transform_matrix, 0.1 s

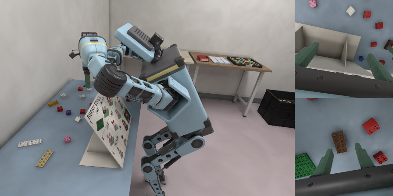R 435 -102 76, 0 1 -100, 5 100 1, 49. L 465 181 275, 0 0 -100, 0 -100 0, 110. Base. Camera 181 1065 681, -1 -88 -47, -99 -4 9
right matrix: -0.999 0.053 -0.002 0.435 0.053 0.999 0.007 -0.102 0.002 0.007 -1.000 0.076; gripper: 0.049
left matrix: 1.000 -0.001 -0.001 0.465 -0.001 -1.000 -0.001 0.181 -0.001 0.001 -1.000 0.275; gripper: 0.110
base: 0.000 0.000 0.000

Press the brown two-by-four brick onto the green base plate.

right matrix: -0.999 0.053 -0.001 0.435 0.053 0.999 0.008 -0.101 0.001 0.008 -1.000 0.077
left matrix: 1.000 -0.001 -0.001 0.465 -0.001 -1.000 -0.002 0.181 -0.001 0.002 -1.000 0.275
